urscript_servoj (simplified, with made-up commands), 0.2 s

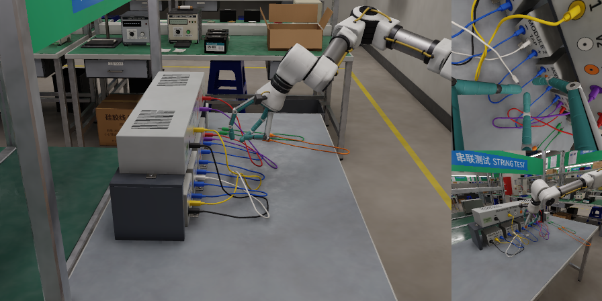R joints 121 40 -115 110 67 -72 138, 754 -190 913, 53 -15 -84, 35 -86 37, 25, tips 0 -16 168, 17 10 199, -17 10 199. Torso joints 222. Base. Camera 736 1152 1460, 4 -92 -40, -100 -4 0
servoj([2.1155, 0.6978, -2.0095, 1.9165, 1.1757, -1.2543, 2.4005])
rq_move(219)
set_thumb([0.000, -0.016, 0.168])
set_index([0.017, 0.010, 0.199])
set_middle([-0.017, 0.010, 0.199])
set_torso([0.222])
set_base([0.000, 0.000, 0.0000])

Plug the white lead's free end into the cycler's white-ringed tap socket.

servoj([2.0765, 0.6652, -1.9902, 1.9006, 1.1794, -1.3144, 2.6446])
set_index([0.018, 0.010, 0.199])
set_middle([-0.017, 0.010, 0.200])
set_base([0.000, 0.000, 0.0004])
